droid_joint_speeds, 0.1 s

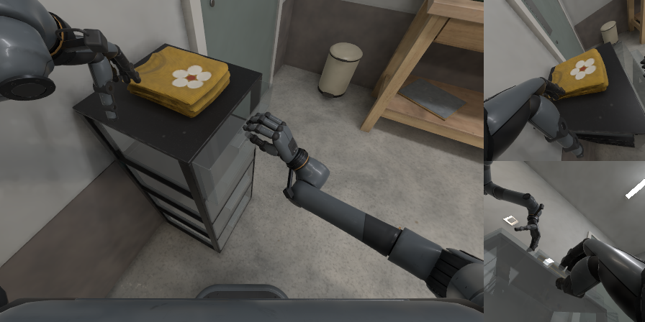R joints 16 39 -52 92 22 55 18, 525 -20 850, 48 88 -3, 0 3 100, 15, tips 17 32 123, 25 63 124, 6 63 124, -14 63 121. L joints 47 106 -31 143 79 -67 64, 480 239 1003, -1 -1 -100, -100 -1 1, 96, tips 17 13 122, 29 -106 123, 6 -107 125, -18 -107 121. Torso joints 541. Base. Head 0 55. Camera 122 1 1285, 57 0 -82, 0 -100 0

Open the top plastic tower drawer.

[-0.03, 0.05, 0.02, 0.03, 0.00, 0.03, 0.02, 1.00, 0.000, 0.000, 0.000, 0.000, 0.000, 0.000, 0.000, 0.000, 0.000, 0.000, 0.000, 0.000, 0.00, 0.01, 0.00, 0.00, 0.01, 0.01, 0.00, 0.00, 0.000, 0.000, 0.000, 0.000, 0.000, 0.000, 0.000, 0.000, 0.000, 0.000, 0.000, 0.000, 0.000, 0.000, 0.000, 0.00, 0.00, 0.00]
